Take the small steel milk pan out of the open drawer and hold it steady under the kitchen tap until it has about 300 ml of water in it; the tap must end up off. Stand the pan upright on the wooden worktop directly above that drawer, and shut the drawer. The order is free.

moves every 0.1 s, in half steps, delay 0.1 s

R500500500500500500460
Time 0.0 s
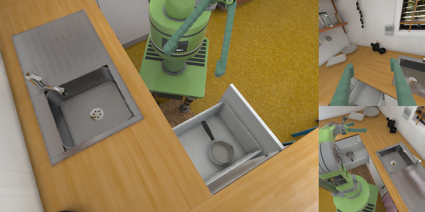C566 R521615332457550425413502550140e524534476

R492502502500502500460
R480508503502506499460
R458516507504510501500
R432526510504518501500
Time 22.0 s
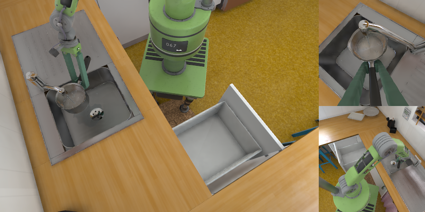C566 R400708371490594468405500530020e466561434

hold
hold
hold
hold
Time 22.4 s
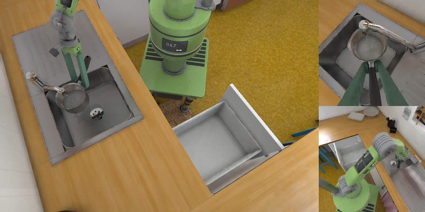C566 R401708371490594468405500530020e466561434

hold
hold
hold
hold
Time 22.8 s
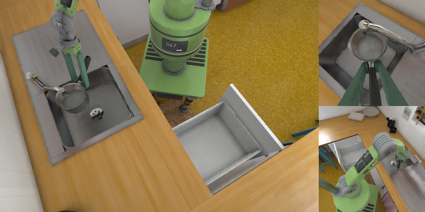C566 R401708371490594468405500530020e466561434

hold
hold
hold
hold
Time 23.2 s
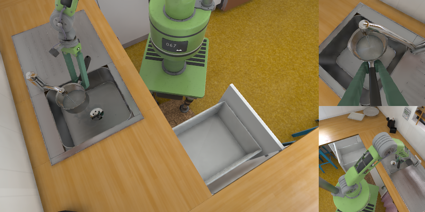C566 R401708371490594468405500530020e466561434

hold
hold
hold
hold
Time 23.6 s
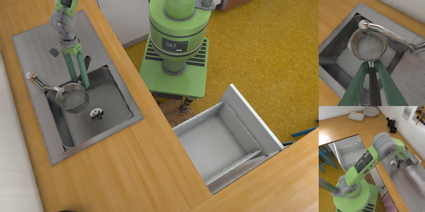C566 R401708371490594468405500530020e466561434

hold
hold
hold
hold
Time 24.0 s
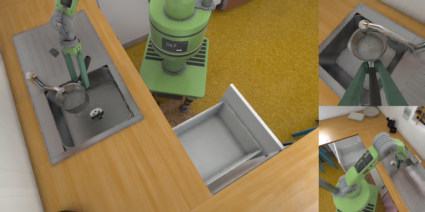C566 R401708371490594468405500530020e466561434

hold
hold
hold
hold
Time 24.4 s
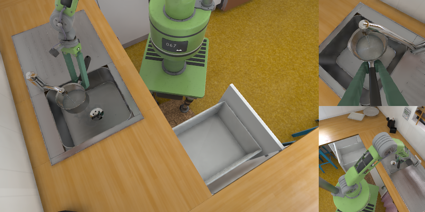C566 R401708371490594468405500530020e466561433

hold
hold
hold
hold
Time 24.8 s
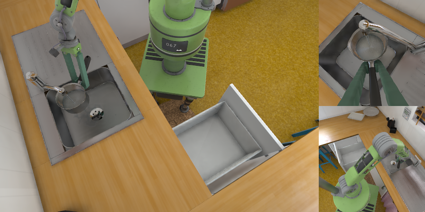C566 R401708371490594468405500530020e466561433

hold
hold
hold
hold
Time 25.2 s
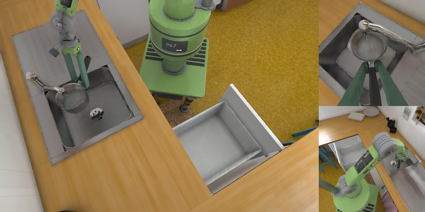C566 R401708371490594468405500530020e466562433

hold
hold
hold
hold
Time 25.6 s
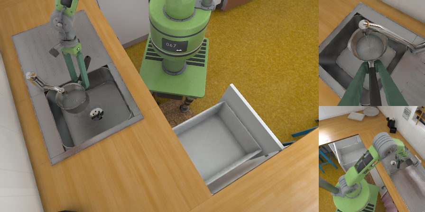C566 R401708371490594468405500530020e466562433

hold
hold
hold
hold
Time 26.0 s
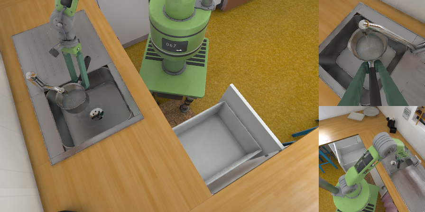C566 R401708371490594468405500530020e466562433

hold
hold
hold
R502496499
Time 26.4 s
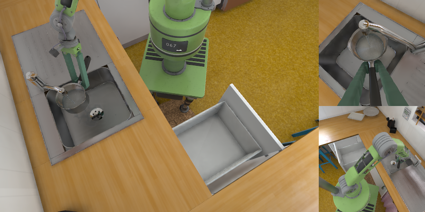C566 R401708371490594468405500530020e466562433

R507496494
R513494486497496503500
R524494475497492503500
R538494463496488501500
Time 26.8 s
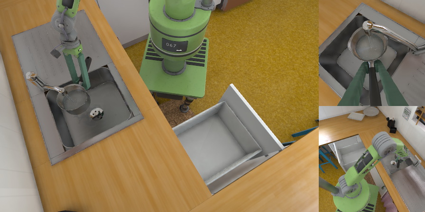C566 R403708369490594467404500528020e467561433

R552494449498484501500
R564492439498482501500
R572492431496480501500
R577492425494478502500
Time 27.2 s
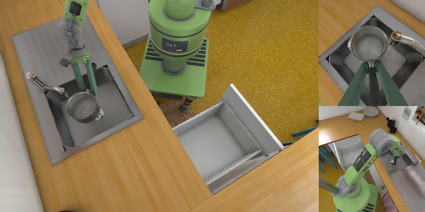C566 R415708357494594467401499516020e471561428

R577492425496476501500
R577492425496476501500
R577492423496476501500
R579492425496476501500
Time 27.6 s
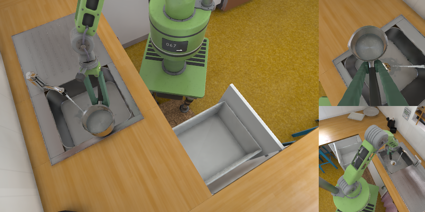C566 R431707341498594466400498498020e478561420

R579492425496476499500
R577492425494476500500
R577494425494476500500
R579492425494476500500
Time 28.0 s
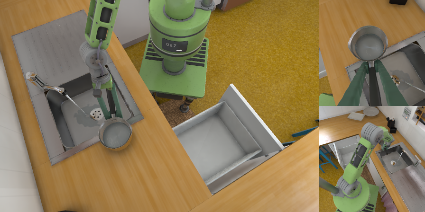C566 R451707322505594466403497477020e486564410

R577492425496478501500
R577492425496478501500
R579492425496476499500
R577494425496476499500
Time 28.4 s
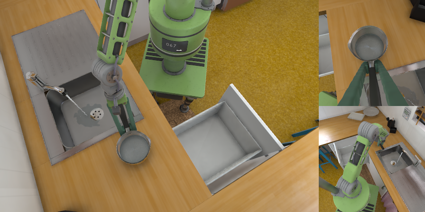C566 R465706308509594467407496463020e491567403

R572492429494480500500
R566494437494482500500
R554498448495484497500
R542506458495488497500
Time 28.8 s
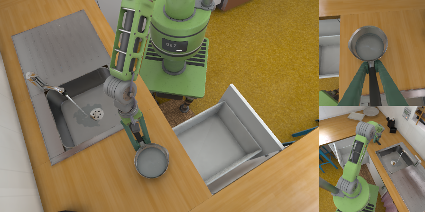C566 R482706292514594469415495447020e498574393

R529514469496494499500
R518516476496496499500
R512520484
R508524485
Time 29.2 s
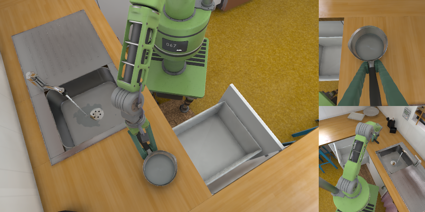C566 R486710286515594468417494444020e499578389

R508520490
R505512495
R501506498
R498504501
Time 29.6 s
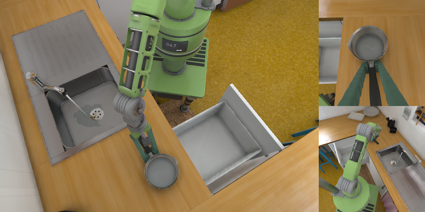C566 R488714284516593468417495444020e499582387

hold
hold
hold
R499494502
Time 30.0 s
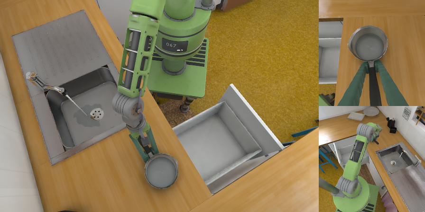C566 R488714284517593468417495444020e499582387

R496486507
R492470515
R483458521498502499500
R470460533497506497500
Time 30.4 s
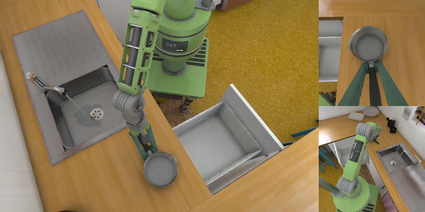C566 R486710287515594468417494444020e499580388

R460472542499510496500
R444486554499516496500
R431494566499520498500
R425498574499522498500
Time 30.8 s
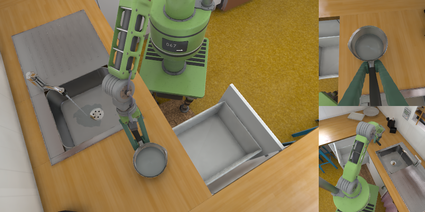C566 R476706297513593466412495453020e496572396

R423498575501522498500
R421498575501524498500
R421498575501524498500
R421498575499524498500
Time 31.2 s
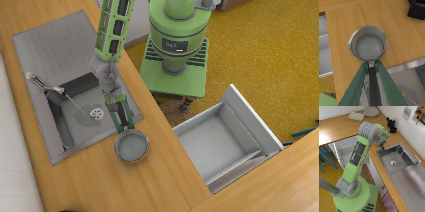C566 R459707314508593465405496469020e490566405

R423500577499522498500
R421498575499522498500
R421498575499524498500
R421498575500524500500
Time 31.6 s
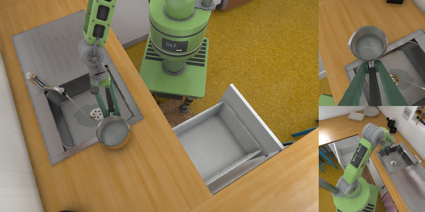C566 R442707330503593464401498486020e483563413

R421498577500524500500
R421498575499524498500
R423500575499524498500
R423500575500524500500
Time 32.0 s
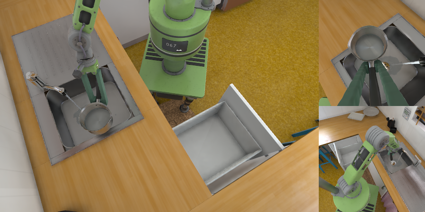C566 R423708349497594465400500507020e475561424

R423498575500524500500
R428496569500522500500
R436498561500518500500
R449498549498514501500
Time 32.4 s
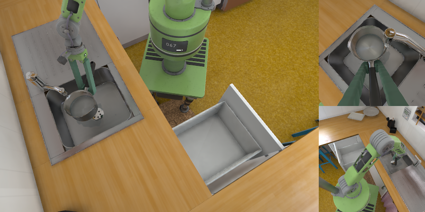C566 R409708363493594467402501522020e470561429

R460496538498512501500
R472496526499508502500
R485498514499504502500
R493498506
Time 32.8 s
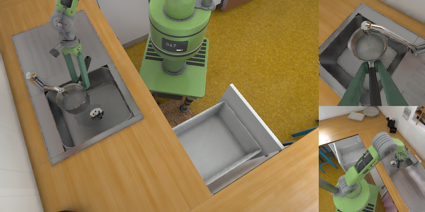C566 R401708371490594467404500529020e467561433

R499496502
hold
hold
hold
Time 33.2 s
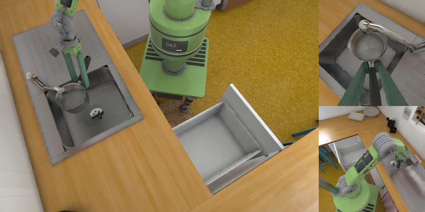C566 R401708371490594468404500530020e466561434

hold
hold
hold
hold
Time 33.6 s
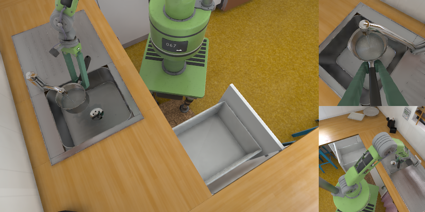C566 R401708371490594468404500530020e466561434

hold
hold
R505494495
R513494486496498501500
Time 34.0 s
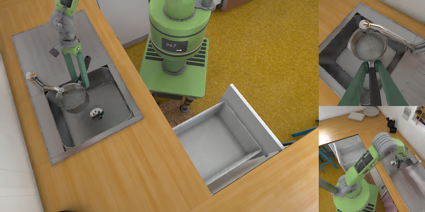C566 R401708371490594468404500530020e466561433

R526494474496492501500
R540494462496488501500
R552494449496484501500
R564492439498482501500
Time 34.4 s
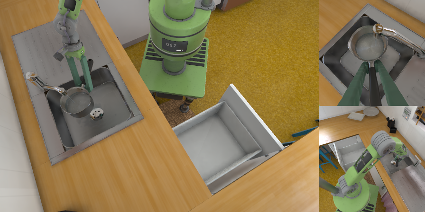C566 R407708365492594467403500523020e468561431

R572492431498478501500
R577492425496476501500
R579492425496476499500
R577490425496476499500
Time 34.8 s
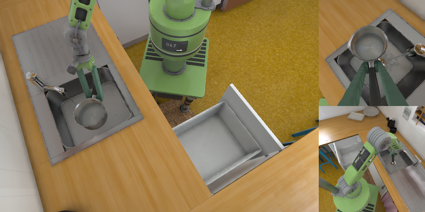C566 R423708349497594467400499507020e474561424

R577492425496476499500
R579492425496478499500
R579492425496478499500
R577492425494476500500
